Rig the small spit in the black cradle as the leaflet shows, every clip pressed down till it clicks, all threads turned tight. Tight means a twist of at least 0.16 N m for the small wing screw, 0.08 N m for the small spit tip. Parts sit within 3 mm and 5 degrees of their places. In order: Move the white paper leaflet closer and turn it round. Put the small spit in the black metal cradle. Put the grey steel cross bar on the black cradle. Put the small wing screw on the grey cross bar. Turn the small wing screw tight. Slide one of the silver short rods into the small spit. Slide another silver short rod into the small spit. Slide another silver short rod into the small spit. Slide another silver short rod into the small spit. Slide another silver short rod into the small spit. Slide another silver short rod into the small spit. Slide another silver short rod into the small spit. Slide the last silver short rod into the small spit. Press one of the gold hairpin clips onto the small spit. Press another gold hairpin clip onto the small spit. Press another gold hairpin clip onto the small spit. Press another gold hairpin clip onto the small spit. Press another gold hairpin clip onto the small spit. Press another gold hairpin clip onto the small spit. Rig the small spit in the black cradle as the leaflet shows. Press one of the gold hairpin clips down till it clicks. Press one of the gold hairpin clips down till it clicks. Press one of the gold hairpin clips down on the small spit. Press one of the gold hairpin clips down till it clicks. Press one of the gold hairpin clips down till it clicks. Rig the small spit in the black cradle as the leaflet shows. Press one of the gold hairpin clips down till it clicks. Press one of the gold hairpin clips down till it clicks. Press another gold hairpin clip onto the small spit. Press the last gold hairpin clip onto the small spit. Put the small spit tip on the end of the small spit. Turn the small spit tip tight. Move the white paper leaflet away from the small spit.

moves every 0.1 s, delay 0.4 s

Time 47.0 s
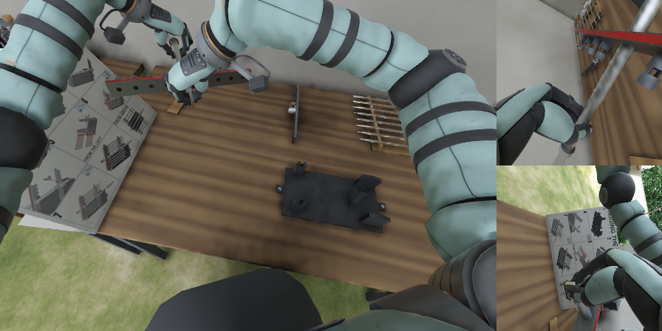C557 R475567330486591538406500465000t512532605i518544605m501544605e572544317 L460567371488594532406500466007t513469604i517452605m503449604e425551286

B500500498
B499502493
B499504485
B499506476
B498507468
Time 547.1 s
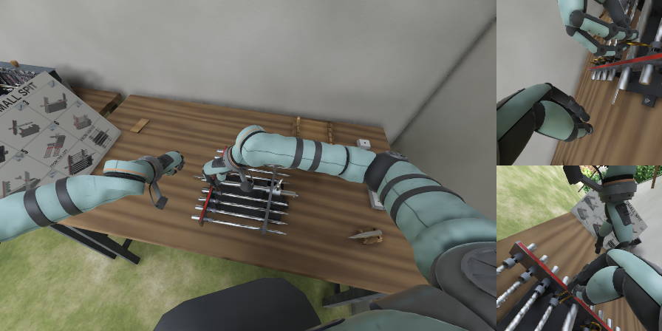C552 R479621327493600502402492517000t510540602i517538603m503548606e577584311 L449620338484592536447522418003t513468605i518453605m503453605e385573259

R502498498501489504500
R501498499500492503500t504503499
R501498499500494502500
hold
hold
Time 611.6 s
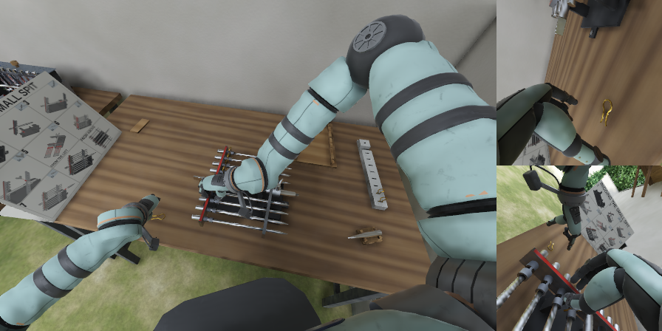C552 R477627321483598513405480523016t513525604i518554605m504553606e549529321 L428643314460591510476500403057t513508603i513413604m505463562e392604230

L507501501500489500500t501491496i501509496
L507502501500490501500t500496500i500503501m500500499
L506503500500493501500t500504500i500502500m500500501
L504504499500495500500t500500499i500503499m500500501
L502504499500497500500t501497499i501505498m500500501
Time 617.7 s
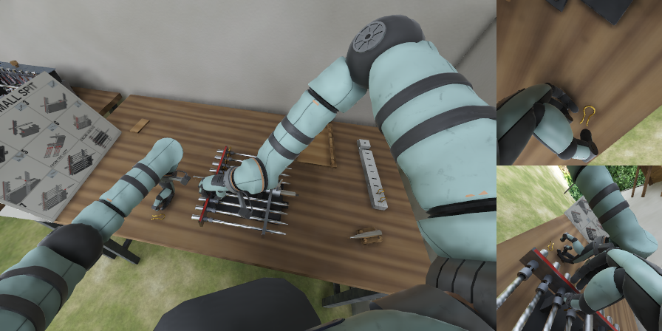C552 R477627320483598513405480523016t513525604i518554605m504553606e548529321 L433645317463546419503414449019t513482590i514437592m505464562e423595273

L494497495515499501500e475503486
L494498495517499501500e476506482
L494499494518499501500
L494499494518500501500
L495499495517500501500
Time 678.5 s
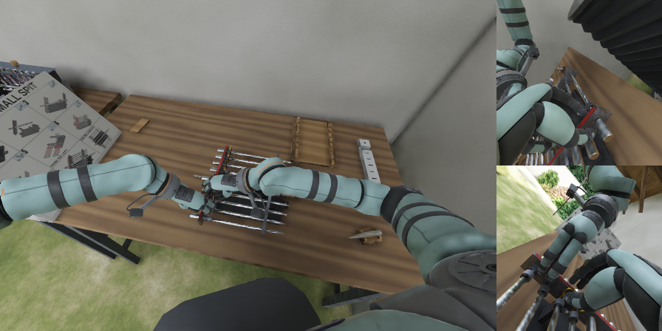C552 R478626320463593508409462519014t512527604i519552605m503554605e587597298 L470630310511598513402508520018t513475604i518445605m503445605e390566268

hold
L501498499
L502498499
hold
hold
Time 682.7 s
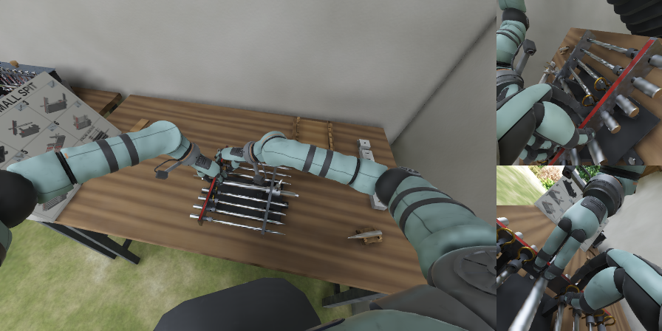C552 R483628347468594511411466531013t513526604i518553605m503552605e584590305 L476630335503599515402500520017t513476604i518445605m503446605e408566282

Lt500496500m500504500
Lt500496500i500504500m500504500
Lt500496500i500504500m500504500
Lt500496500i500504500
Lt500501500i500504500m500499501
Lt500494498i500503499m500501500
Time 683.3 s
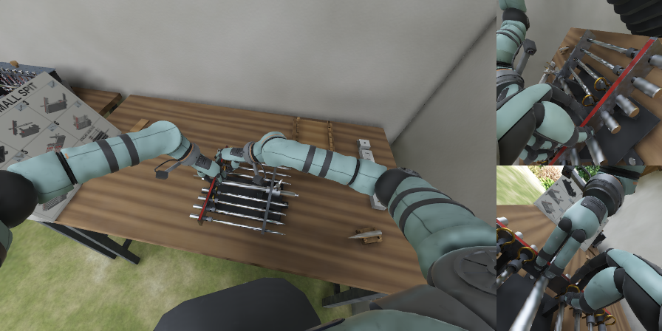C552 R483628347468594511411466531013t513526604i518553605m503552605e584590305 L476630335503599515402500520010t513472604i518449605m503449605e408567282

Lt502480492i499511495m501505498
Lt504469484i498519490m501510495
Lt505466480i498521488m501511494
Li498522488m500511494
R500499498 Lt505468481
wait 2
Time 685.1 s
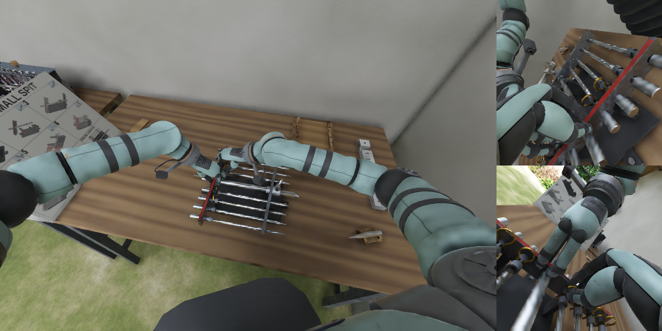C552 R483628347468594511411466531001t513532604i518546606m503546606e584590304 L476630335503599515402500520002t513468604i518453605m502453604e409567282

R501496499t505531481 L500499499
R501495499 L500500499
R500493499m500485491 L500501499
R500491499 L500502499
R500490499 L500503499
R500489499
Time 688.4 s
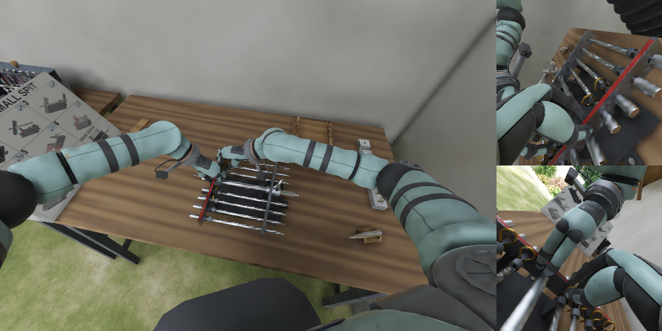C552 R483627347467594508409466524001t514531604i520544605m503545606e584587307 L476630335503599515402500520006t512471604i517452605m504452604e408567282

Rt499499500i498503500m500502500
Ri498501500 Lm500495501
Lm500496501
Lm500497502
hold
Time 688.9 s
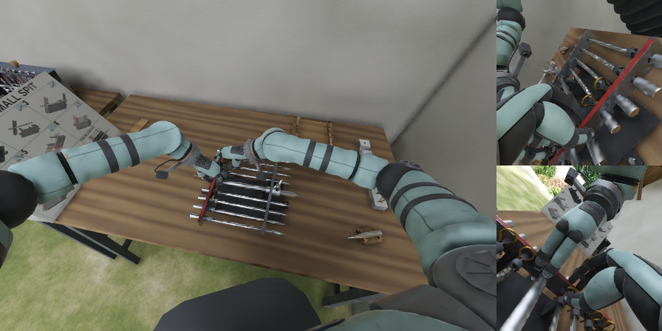C552 R483627347467594508409466524013t513526604i520551605m504552605e584587307 L476630335503599515402500520016t512475604i517447605m504446604e408567281

hold
L499499499m500498502
R500498499
R500496499 L500497499m500499501
R500493499 L500493499
R500488499 L500488499m500501500
R500484500 L500483499t501498500i500501500m500505499
R501485505 L500483501501500499500t501496500i500504500m500507499
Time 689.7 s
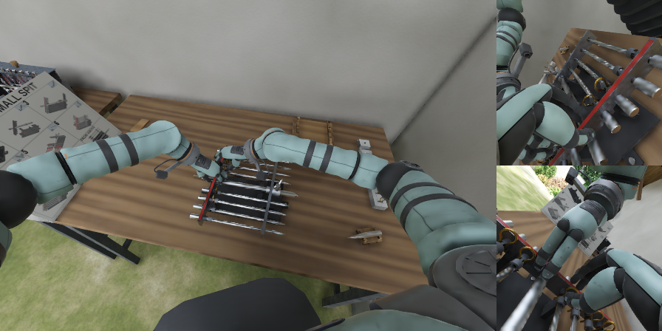C552 R483627347467594508409466524013t513526604i518553605m504552605e584587307 L476630335503599515402500520019t512476604i517446605m504443606e408567282

R502489511501501500500 L500486504503500498500m500507499
R503493518501502500500 L501491510505501496500t500497500i500504500m500506499e502500501
R504496523500503500500 L501495515507502495500t500497500i500504500m500505500
R505498525500503500500 L501498518508501494500t500497500
R505498525501503500500 L501499518508501493500t500498500i500501500m500499500
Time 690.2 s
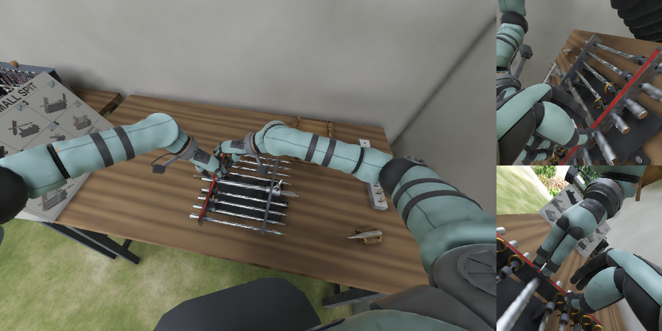C552 R484621348467594508409466524013t513526604i518553605m504552605e585584308 L476624336503599516402500519016t513474604i517447605m504446606e407563282

R505499524501503500500 L501499518508502493500t500493498i500505499m500503499
R504500521500503500500 L501499518508502493500t500499500i500501500m500501500
R503503514 L501500517508501494500t500496499i500503499m500502499
R501505507 L501500515508501495500t501489496i500507497m500504498
R501505503 L500503510506501496500t500501500i501500500m499500500
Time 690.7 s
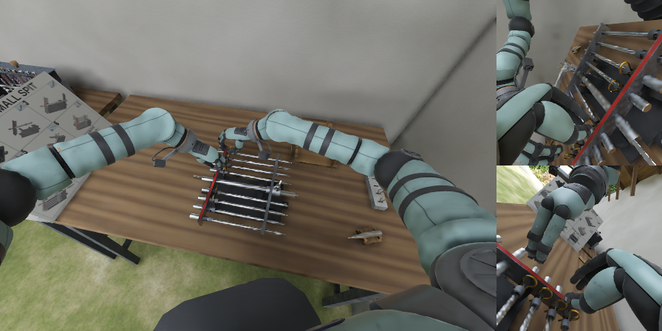C552 R486620361467594511410466528013t513526604i518553605m504552605e581582310 L477622345514595527403508522005t513470604i517452605m504452605e409567281

R501503500501501499500 L500505505503500497500t500496499i500503499m500502500
L500504501t500503501i500499501m500499501
L500503499501500500500t500499500i499501500
Lt500504502i500497501m500497501
hold
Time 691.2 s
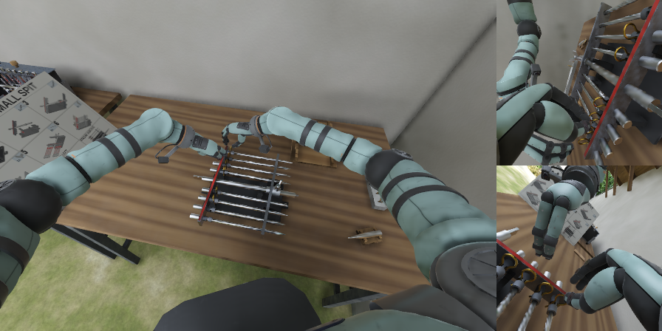C552 R487622369467594511411466530013t513526604i518553605m504552605e578583311 L478623354525589539405515527000t513464602i518456604m503456604e414574282

hold
Lt500501500
hold
hold
R499498498
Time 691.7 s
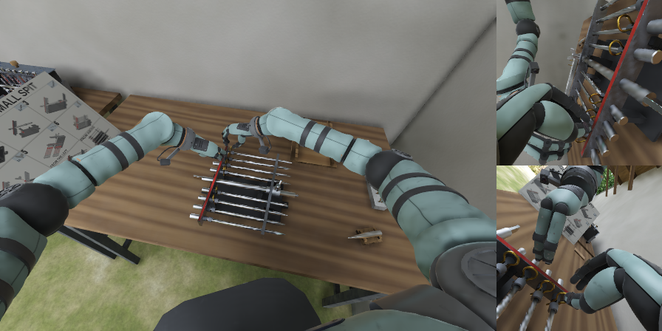C552 R487623369468594512411466531013t513526604i518553605m504552605e578583311 L478625355526588540405515527002t513468604i518454605m503453605e415575281

L499498498
R499498498
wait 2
R500499499 L500499498
R500501499 L500500498
R500504499 L500502498
R500506498500500501500 L500504498
R500507498 L499504498
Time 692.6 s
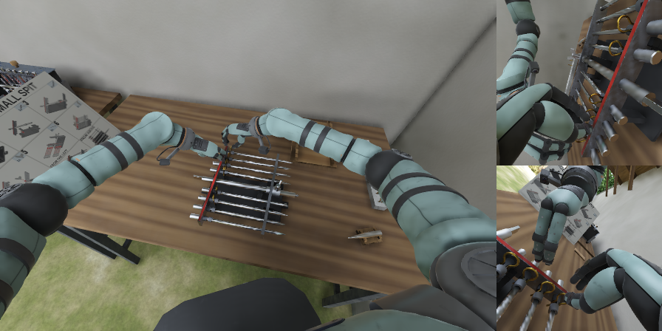C552 R487623369468594512411466531013t513526604i518553605m504552605e578583311 L478625355526588540405515527003t513469604i518453605m503453605e415575281

R500507499499501500500 L499504498
R500504499 L500503498
R500502499500500500500 L500502498
hold
hold
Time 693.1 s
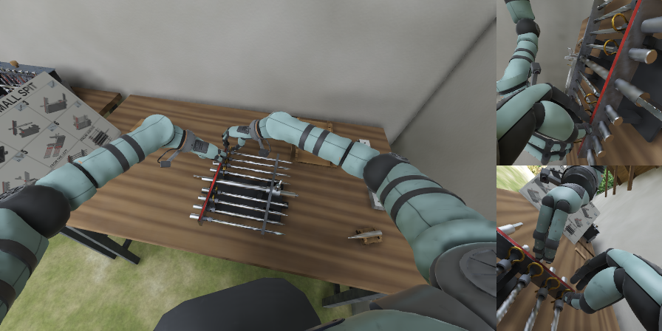C552 R487626369467594512411465531013t513526604i518553605m504552605e577585310 L478627355526588540405515527003t513469604i518453605m503453605e415576281

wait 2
Rt500501500i500498500m500497500
Rt500504500i500496500m500495500 L500503499
R499497499i500496500 L500504499i501499501
R500496499i500495500m500495500 L499505499
R500496499t500503500i500495500m500495500 L499506499i501498501
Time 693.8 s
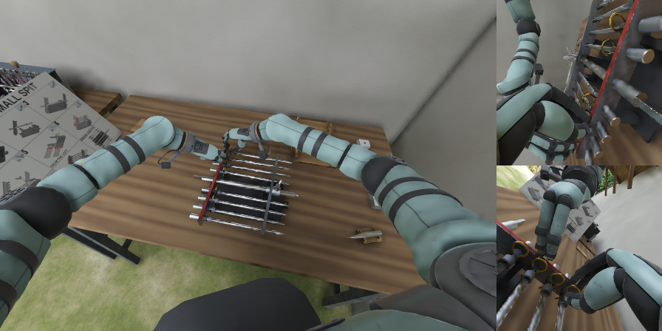C552 R487628369467594511412466531013t513526604i518553605m504552605e576586310 L478627355526588540405516527003t513469604i517453605m503453605e415577281

R500495500t500503501i500495500m500495500 L499507499
R500494500i500495500m500500499 L499508499i501497501
R500494500t500504500
R500495500m500498499 L499509499
Rt501514494i499491496m500493498
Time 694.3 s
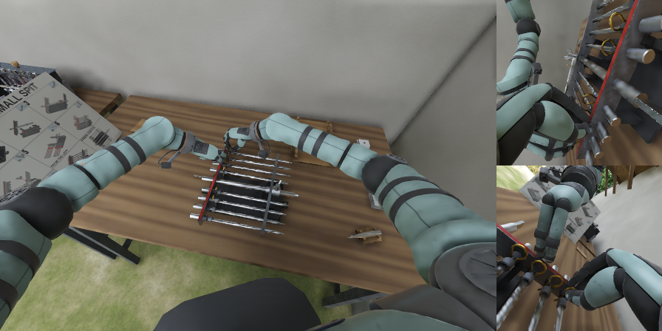C551 R487627369467594511412466531003t513531604i518546605m504546606e576586311 L478627355526588541405516527003t513469604i517454605m503453605e416577282

R499498500t503526487i498483491m500488496 Li501496502
Rt505533479i497477486m501487493
Rt506530481 Li502495502
Rt506526484i498482489m502492495
Rt506523487i498484491
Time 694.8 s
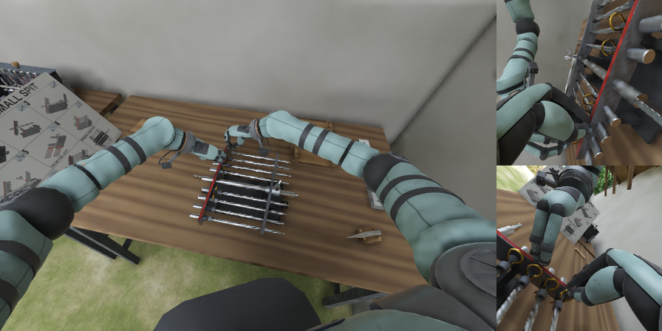C551 R487625370467594511412466531000t512536604i518542605m504542604e577585312 L478628356527587541405516527002t513469604i517455605m503453605e416578282

Rt506523486 L499509499i502494501
Rt506524485i498483490m502491495
R500500501t507525484i498482489
Rt506523486i498483490 Li502494502
Rt503516491i499488494m500493497
Rt502509495i500494498m499496499
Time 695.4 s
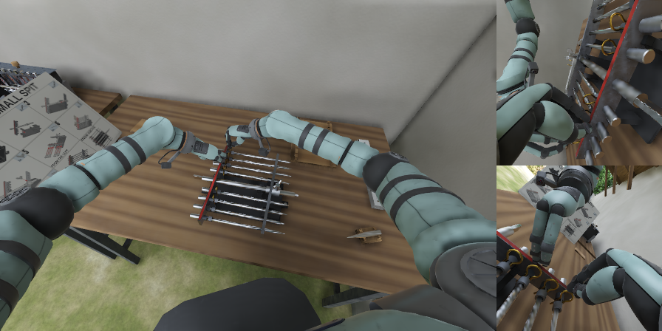C551 R487625370467594511412466531000t511542601i518538604m502540604e577585311 L478627356527587541405516527003t513469604i518454605m503453605e416578282

Rt500501498i501499500m499499500
R500499500t500500498i502500500m499501500
R500498500t499494500i500506502m499506501 Li502494503
Rt499488501i501512503m499511502
R499497500t499486502i502514503m499511502 Li502493503
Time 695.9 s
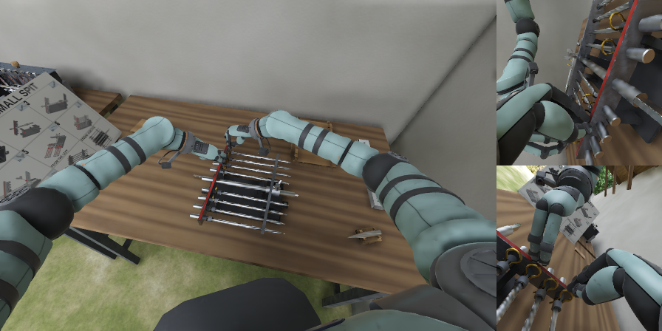C551 R487625370467594511412465531000t511541602i518538604m503540604e577585311 L478627356526587541405516527003t513469604i518453605m503453605e416578282

Rt500489502i501513502m500508501
Ri500510501m501504500
R500499501500500499500t501498501i499507500 Li502492501
R500499501499500497500i499505500
R499499500498500494500t501501501i499504500
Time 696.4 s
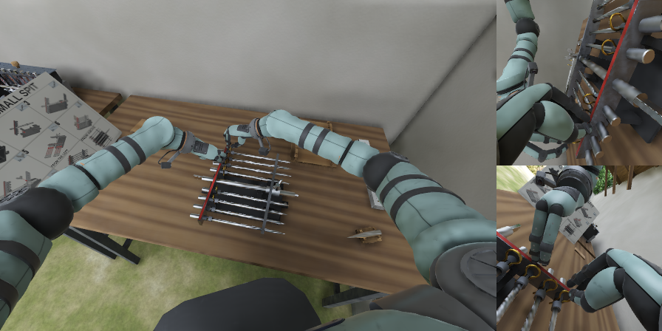C551 R487624370467594511412466531004t510531602i520546607m502549606e577584312 L478627356526587541405516527003t513469604i518454606m503453605e416578282

R498499500496500490500i500504499
R497499500495500488500t501501500i500504499
R497499501495500487500t502501500i499502498m501499499
R498499501495500486500i499499498
R498500501495500486500
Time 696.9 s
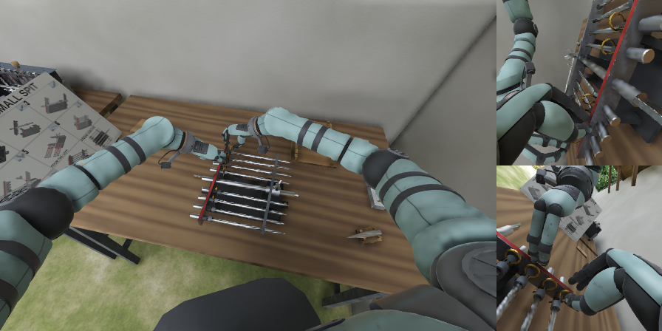C551 R487624370472595510410470532014t511525604i519552608m503553606e576582313 L478627356526587541405516527003t513469604i518453605m503453605e416578282

R498500501496500488500
R498501500497500491500
R499503500498500494500
R500504500 Li502493503
R500503499
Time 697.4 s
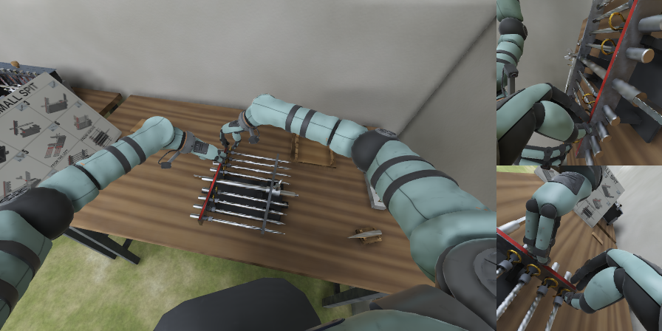C551 R487625370497600501406497533013t513527604i518553605m504552605e567574318 L478627356526587541405516527003t513469604i518453605m503453605e416578282

R500502500
R500501500
hold
hold
hold
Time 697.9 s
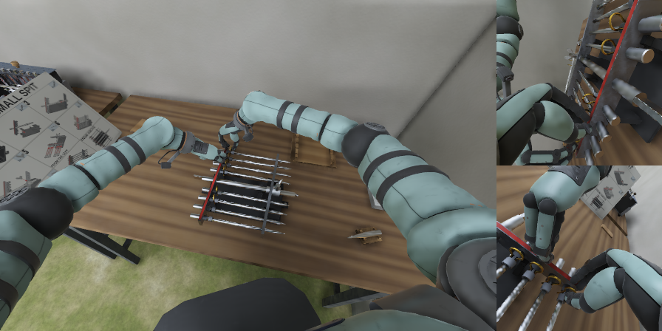C551 R487627370506600498406507533013t513527604i518552605m504552605e562572320 L478627356527587541405516527003t513469604i518453606m503453605e416578282

Li503492501
R501500500
hold
R501500500
hold
Ri500499500
Li502493502
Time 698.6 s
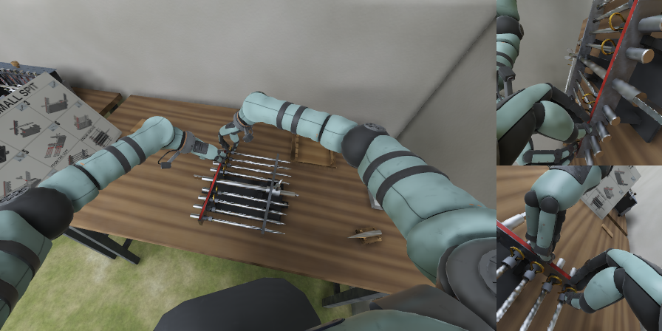C551 R487627370506600498406506533013t513527604i518552605m504552605e562572319 L478627356527587541405516527003t513469604i518453605m503453605e416578282

Rt500503500i500495500m500496500
R500501500 Li502493503
Ri500495500m500496500
Rt500503500i500495500m500495500
Rt500503500i500495500
Ri500495499m500495500 Li502492502
Rt500503501i500499500m500496500
Rt500501501i500498500m499500500
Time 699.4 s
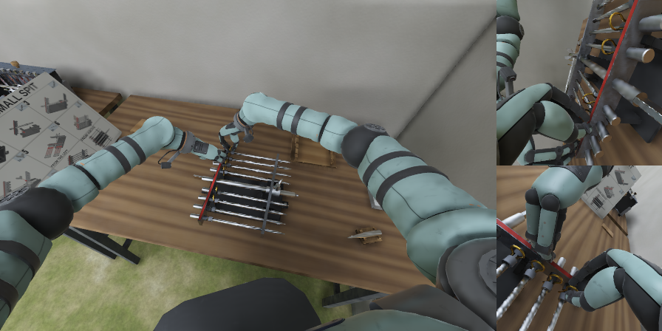C551 R487628370506600498406507533006t513529604i518548605m504548605e562573319 L478627356527587541405516527003t513469604i518453605m503453605e416578282

Rt501512495i499490496m500496497
Rt503525487i498481491m500492495
Rt505533479i497475485m501488492
Rt504531481
Rt504532481i497475486m501488494
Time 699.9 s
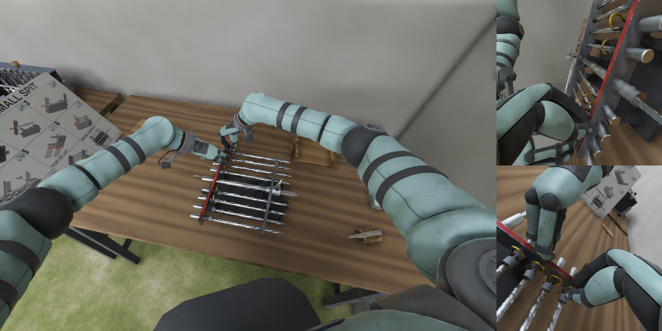C551 R487627370506600498406507533001t513531605i518545606m504544606e562573319 L478627356527587541405517527003t513469604i518453606m503453605e416578282

R501499500
Li502492501
hold
hold
Li502493502
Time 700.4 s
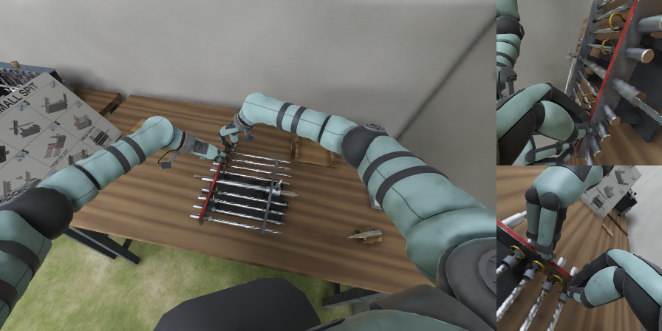C551 R487628370506600498406506533000t513534604i518543605m504543604e562573319 L478627355527587541405517527003t513469604i518453606m503453605e416578282

hold
Li502494503
R501499499
R501498499
R501497499
R501495499
R501493499
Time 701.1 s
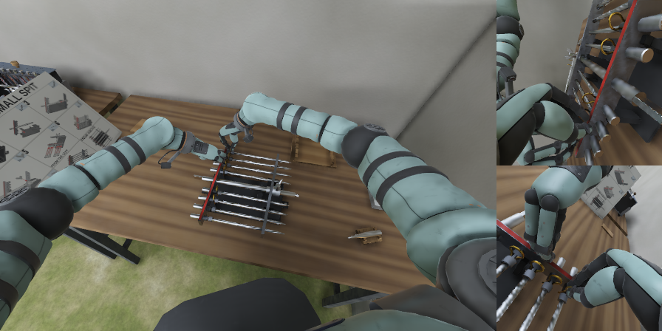C551 R487628370506600498406506534000t513534604i518543606m506543605e563573319 L478627355527587541405517527004t513469604i518452605m503453605e416578282

R501491499
R500490499
R500489500
Li502494501
R501491499
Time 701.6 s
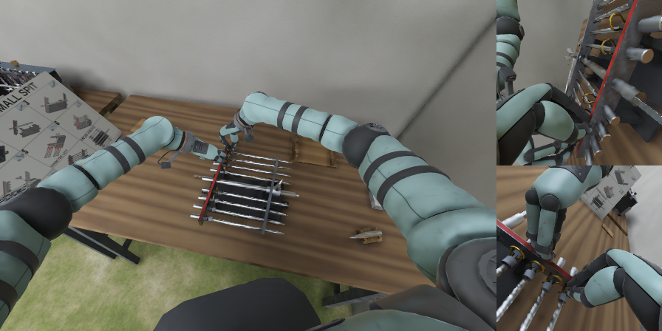C552 R487627370506600498406507533000t513534604i518543606m506544605e563572319 L478627355527587540405517527003t513469604i518452606m503453605e416577281

hold
hold
hold
R500500500500498500500t504526486i498480489m498490494 L500507498
R501501499500496500500t503520490i498484492m498492495 L500504498i502494503
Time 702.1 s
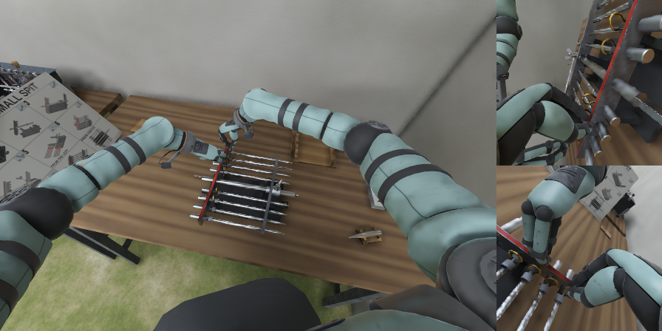C551 R487624370506600498406506533000t513534604i518543606m506544605e563571320 L478628356527587541405516527003t513469604i518453605m503453605e416578282

R501502499500494500500t502517493i498487494m498494497 L500501498
R500502499500492500500t502514494i499489495m498495497 L501497498
R500501499500493499500t502512495i498491496m499496498 L501494498i501495501
R501500498500495499500t501509497i497494498m500497499 L501491499i499500499e499492503
Rt500503499i500498499m501499499 L501491498i499504498e499493503
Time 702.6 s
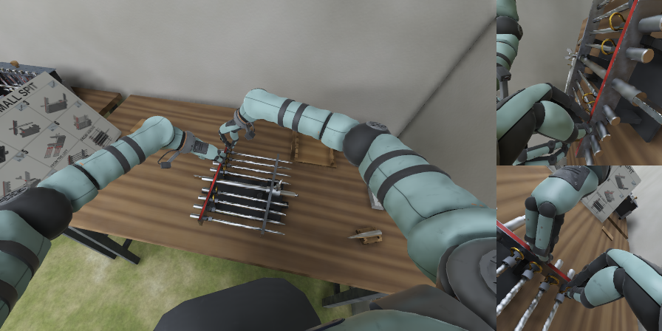C552 R487625370506600498405506529000t513533604i518542605m505544605e563572319 L478627355526588540405516527004t513469604i518452606m503453605e416577281

Rt500499500i502499500m501501500 L500493498i499505498e501497501
Ri502501500m500501500
Rt501500500i502506501m500502500
Rt500499500i502506501m500503500
Rt500496500i502509500m501507500
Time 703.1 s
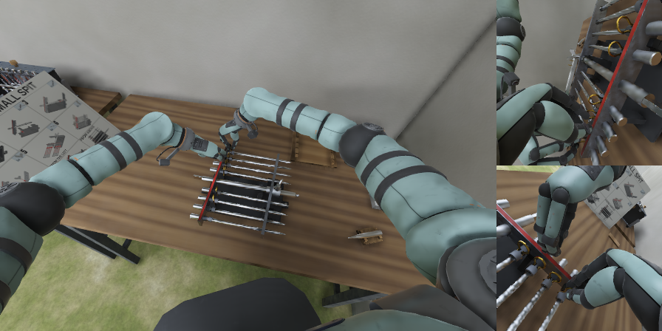C552 R487626369507600498402507520000t512531604i519542605m504544605e561572319 L478624355525588540405515527004t513469604i518450606m503453605e414574281

Rt500495500i500511499m500506500
Rt500497500i498509499
R500498498t500499500i498505500m499502500
R500497497i498501500
Ri498500500
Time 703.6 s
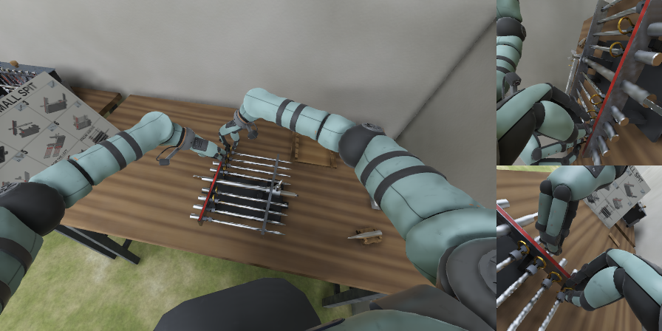C552 R487626369507600498402507520008t512528605i521546606m504549605e561572319 L478624355526588540405515527003t513469604i518453605m503453605e414574281

hold
R500499499i499500500
hold
hold
hold
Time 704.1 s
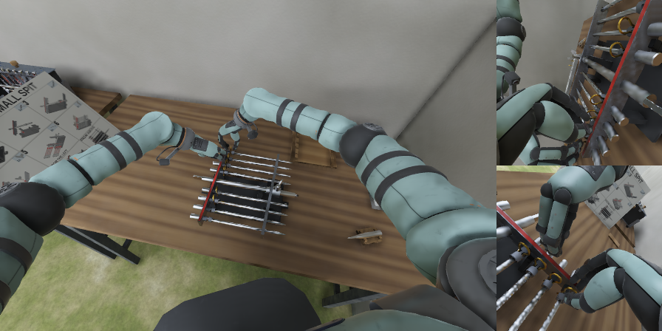C552 R487626369507600498402507520014t512525605i518553605m504552605e561572319 L478624355526588540405515527003t513469604i518453605m503453605e414574281

hold
hold
hold
hold
hold
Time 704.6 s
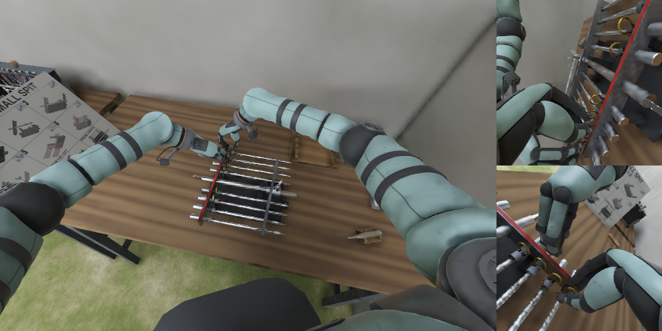C552 R487626369507600498402507520014t512525605i518553605m504553605e561572319 L478624355526588540405515527003t513469604i518453605m503453605e414574281

hold
R500496499 L500494498
R500494499 L500488498
R500491498501499502500 L499483499501498500500
R501490498501499504500 L497481500502495500500
R503493498501498508500 L494484500503490499500
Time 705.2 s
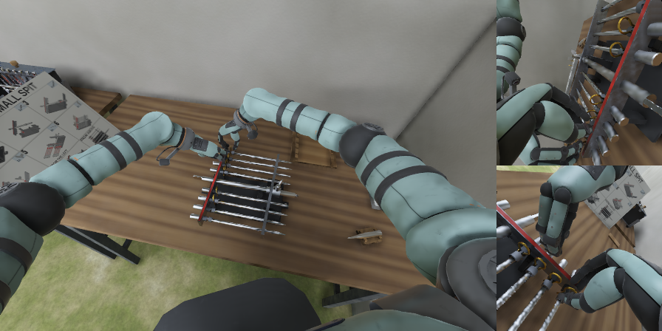C552 R487626369507600498402507520014t512525605i518553605m504553605e561572319 L478624355526588540405515527003t513469604i518453605m503453605e414574281

R505496498502497512500 L491490501505486498500
R506499497502497515500 L489494501506484498500
R506500498503497517500 L489495501506482499500e481489492
R506501498503497517500 L489496502507482499500e484481495
R507501498503497517500 L489496502507483498500e489476499
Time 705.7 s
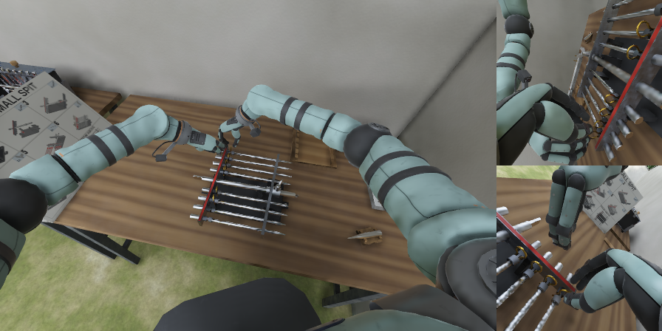C552 R487623369500600500402500518014t512525605i518553605m504553605e564573318 L476617355522587545403515519003t513469604i518453605m503453605e408571280

R506501499503497515500 L490495501506484498500e491489496
R504502499502498512500 L492495500506484498500e493520489
R502502498501499507500 L492496501506483498500
R500501498500499503500 L489495503507482498500
L488495503507482499500
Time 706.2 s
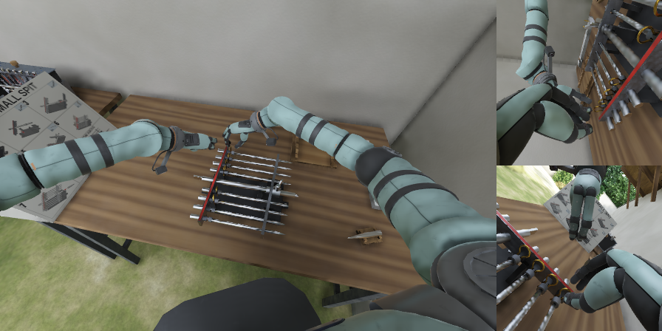C552 R490623369469595504406469512014t512526605i518553605m504553605e573584312 L469614357507580560402517488003t513469604i518453605m503453605e398562276

L488496503507481499500
L489496503507481499500
L490496503507483499500
L492496502506486499500
L494497501504490499500
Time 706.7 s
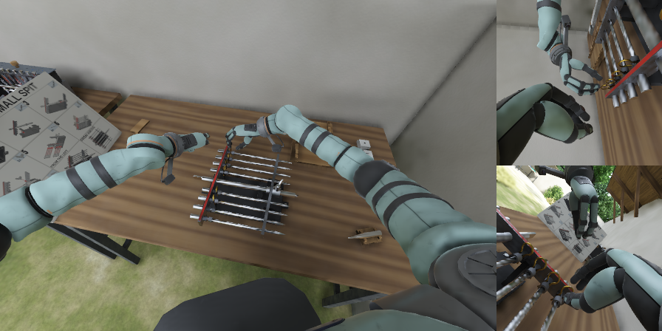C552 R490624369458591504410458509014t512526605i518553605m504553605e573589309 L464612359489573568411523460003t513469604i518453605m503453605e397580268

L497498500502495500500
hold
L500499499
hold
hold
